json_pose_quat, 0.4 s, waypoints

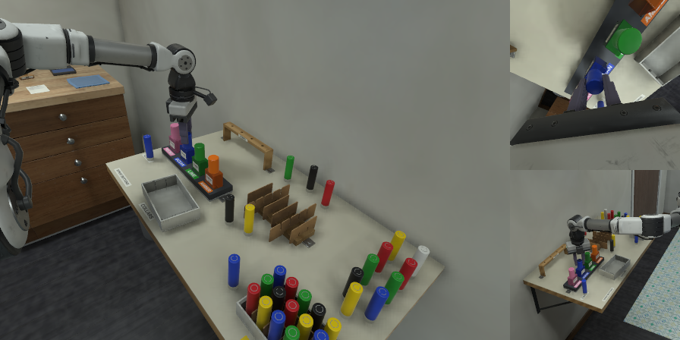R 689 343 103, 2 1 -100, -71 -70 -2, 27. Base. Camera 323 -357 521, 57 60 -56, 76 -65 7
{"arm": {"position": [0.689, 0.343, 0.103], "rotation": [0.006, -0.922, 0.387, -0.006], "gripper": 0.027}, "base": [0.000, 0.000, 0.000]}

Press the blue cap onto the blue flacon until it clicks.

{"arm": {"position": [0.689, 0.343, 0.088], "rotation": [0.007, -0.922, 0.387, -0.007], "gripper": 0.000}, "base": [0.000, 0.000, 0.001]}
